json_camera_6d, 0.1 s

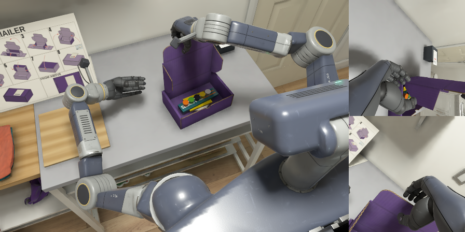R 21 -243 931, -11 35 93, -47 -85 26, 37, tips 15 21 124, 21 73 126, 4 73 125, -12 74 122, -27 76 109. L -118 -122 989, 99 -8 6, 8 28 -96, 38, tips 15 -20 124, 21 -73 125, 4 -74 125, -13 -74 122, -27 -76 109. Base. Camera 1715, -2 -56 -83
{"right": {"position": [0.021, -0.243, 0.931], "rotation": [-0.879, 0.406, -0.251, -0.465, -0.846, 0.262], "gripper": 0.037, "thumb": [0.015, 0.021, 0.124], "index": [0.021, 0.073, 0.126], "middle": [0.004, 0.073, 0.125], "ring": [-0.012, 0.074, 0.122], "little": [-0.027, 0.076, 0.109]}, "left": {"position": [-0.118, -0.122, 0.989], "rotation": [-0.062, -0.958, -0.281, 0.085, 0.275, -0.958], "gripper": 0.038, "thumb": [0.015, -0.020, 0.124], "index": [0.021, -0.073, 0.125], "middle": [0.004, -0.074, 0.125], "ring": [-0.013, -0.074, 0.122], "little": [-0.027, -0.076, 0.109]}, "base": [0.000, 0.000, 0.000]}

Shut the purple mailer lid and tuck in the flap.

{"right": {"position": [0.021, -0.243, 0.931], "rotation": [-0.879, 0.406, -0.250, -0.465, -0.845, 0.262], "gripper": 0.032, "thumb": [0.015, 0.025, 0.124], "index": [0.021, 0.069, 0.126], "middle": [0.004, 0.070, 0.125], "ring": [-0.012, 0.070, 0.122], "little": [-0.027, 0.072, 0.109]}, "left": {"position": [-0.118, -0.122, 0.989], "rotation": [-0.062, -0.958, -0.280, 0.084, 0.275, -0.958], "gripper": 0.047, "thumb": [0.015, -0.013, 0.124], "index": [0.021, -0.080, 0.125], "middle": [0.004, -0.080, 0.125], "ring": [-0.013, -0.081, 0.122], "little": [-0.027, -0.083, 0.109]}, "base": [0.000, 0.000, 0.000]}
